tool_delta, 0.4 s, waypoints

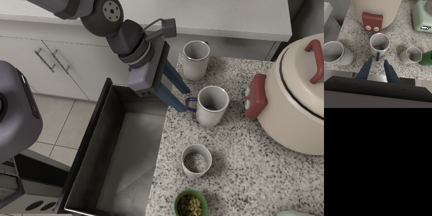R 18 444 262, 50 86 -12, -22 0 -98, 46. Camera 1386, -7 88 47, 100 8 0

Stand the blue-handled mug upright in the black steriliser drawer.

R500498535499500501500
